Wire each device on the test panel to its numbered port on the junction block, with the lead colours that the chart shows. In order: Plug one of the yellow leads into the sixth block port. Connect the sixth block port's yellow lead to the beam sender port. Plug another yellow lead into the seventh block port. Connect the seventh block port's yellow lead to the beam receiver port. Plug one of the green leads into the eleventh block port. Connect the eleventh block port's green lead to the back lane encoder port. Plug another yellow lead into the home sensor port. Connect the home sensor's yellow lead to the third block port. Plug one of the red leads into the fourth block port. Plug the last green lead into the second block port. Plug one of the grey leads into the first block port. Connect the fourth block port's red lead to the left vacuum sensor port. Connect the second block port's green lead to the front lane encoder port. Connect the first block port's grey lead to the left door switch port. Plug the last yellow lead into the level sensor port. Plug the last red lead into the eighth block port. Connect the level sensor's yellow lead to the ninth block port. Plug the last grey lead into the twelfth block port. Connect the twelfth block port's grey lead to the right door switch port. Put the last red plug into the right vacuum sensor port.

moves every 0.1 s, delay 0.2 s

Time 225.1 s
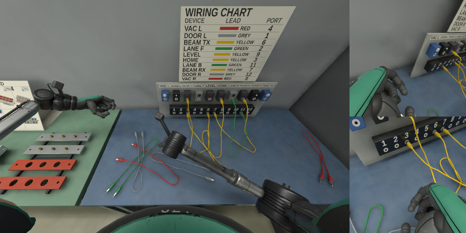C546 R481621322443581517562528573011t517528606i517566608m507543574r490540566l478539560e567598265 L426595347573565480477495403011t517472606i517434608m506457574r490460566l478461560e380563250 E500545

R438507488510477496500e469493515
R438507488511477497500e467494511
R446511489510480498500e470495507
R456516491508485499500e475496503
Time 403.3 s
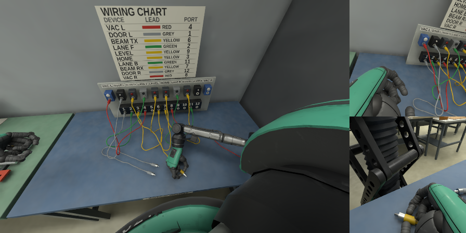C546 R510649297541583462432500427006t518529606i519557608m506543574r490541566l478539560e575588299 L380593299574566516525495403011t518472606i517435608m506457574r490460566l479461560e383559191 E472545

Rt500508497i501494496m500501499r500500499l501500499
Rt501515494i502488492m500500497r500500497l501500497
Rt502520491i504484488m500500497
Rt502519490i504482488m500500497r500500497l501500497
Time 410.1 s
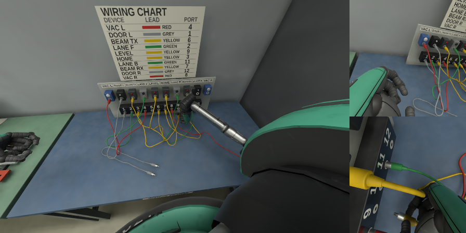C546 R504632381438564546573569501002t518533607i518555609m507545562r490543556l478542551e572591296 L380593299574566516525495403011t518472606i517435608m506457574r490460566l479461560e383559191 E472545

Rt500510495i502487493m500501499r500501499
R500500500t500509495m500501500
hold
Rt501510494m500500501
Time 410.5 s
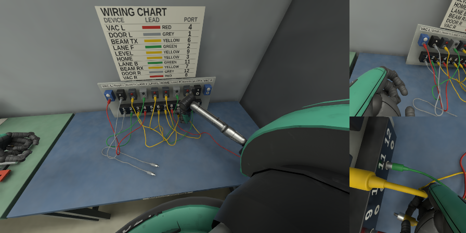C546 R505632381439564546573569501002t518533607i521555610m507545562r490544555l478542551e571591296 L380593299574566516525495403011t518472606i517435608m506457574r490460566l479461560e383559191 E472545

hold
hold
hold
hold
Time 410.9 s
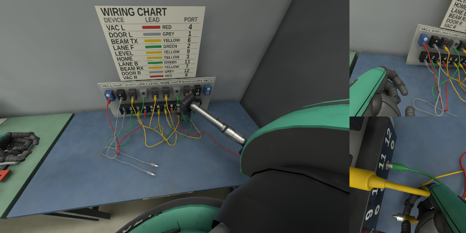C546 R505632381439564546573569501003t518533608i523555610m507546563r490544555l478542550e571591296 L380593299574566516525495403011t518472606i517435608m506457574r490460566l479461560e383559191 E472545

hold
R500499508498503500500
R500498516496506501500t501511493i498487491r500499500
R499498517497506501500t501512493
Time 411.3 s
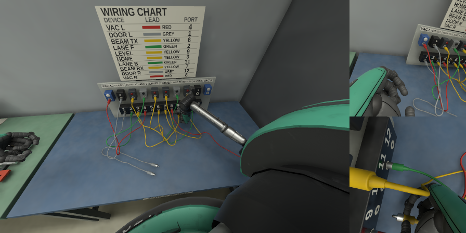C546 R505632382439565546573569499003t518533608i523555610m507546563r490544555l478542550e570591297 L380593299574566516525495403011t518472606i517435608m506457574r490460566l479461560e383559191 E472545

R499499513t501513492i499485490
R499500509t502515491i501484489
R500499506
R500499505
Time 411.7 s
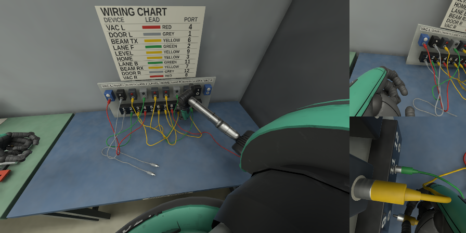C546 R504632388441566547572569494002t517533608i519555610m507546563r490543555l478542550e566590301 L380593299574566516525495403011t518472606i517435608m506457574r490460566l479461560e383559191 E472545

R500499505
hold
Rt502516491i504482488
Rt502518489i504481486
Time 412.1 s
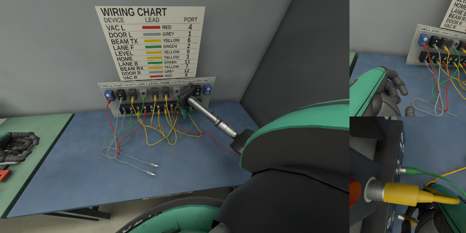C546 R504632390441566547572569494002t517533607i518555610m507546563r490543555l478542550e565590302 L380593299574566516525495403011t518472606i517435608m506457574r490460566l479461560e383559192 E472545

Rt503520488i505479485
R500500502
R501500499
R501500495
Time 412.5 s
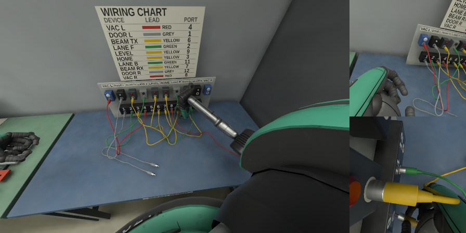C546 R504632390441566547572569494002t517533607i518555610m507546563r490543555l478542550e565590302 L380593299574566516525495403011t518472606i517435608m506457574r490460566l479461560e383559191 E472545

R502500492t502518489i504481486
R501500492t501514492i503484489m500500499r500501500
R501500494t501510494i503488492
hold
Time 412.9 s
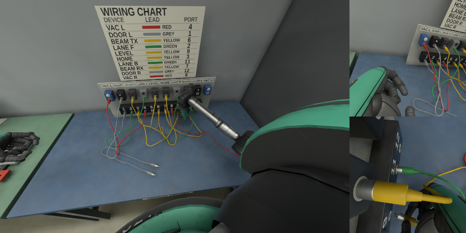C546 R505632387441565547572569494002t518533607i519555610m507546562r490543555l478542550e566591300 L380593299574566516525495403011t518472606i517435608m506457574r490460566l479461560e383559191 E472545

R500500500499500500500
Rm500500501
hold
R500499500501499500500
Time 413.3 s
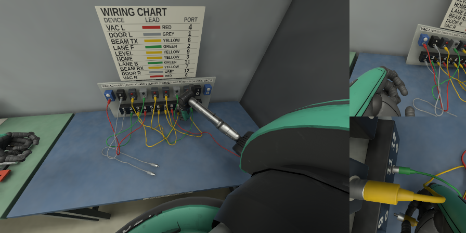C546 R505632386441566547572569493002t518533607i518555610m507546562r490544556l478542550e566591300 L380593299574566516525495403011t518472606i517435608m506457574r490460566l479461560e383559191 E472545

R500500501503497499500
R500501503506494498500e508497500
R499501505507492498500
R500500506507492499500
